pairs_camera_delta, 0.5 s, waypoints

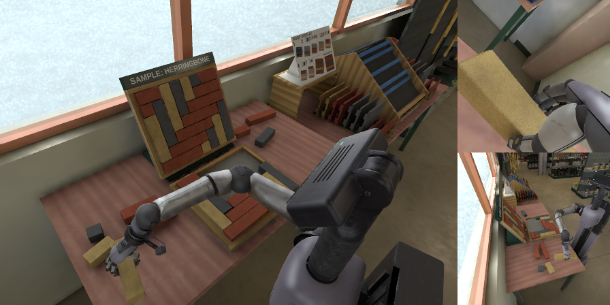R -306 344 817, -6 75 66, -85 32 -43, 43, tips 13 12 105, 17 67 105, 3 67 106, -10 67 102. Base. Camera 1720, 6 -75 -66

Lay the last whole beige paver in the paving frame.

position x=+6 y=-10 z=+2 grip=-15 thumb thumb_x=+0 thumb_y=+31 thumb_z=-9 index index_x=+0 index_y=-18 index_z=-4 middle middle_x=+0 middle_y=-10 middle_z=-2 ring ring_x=+0 ring_y=-4 ring_z=+0 | base forward=+0 left=+0 turn_left=+0.0
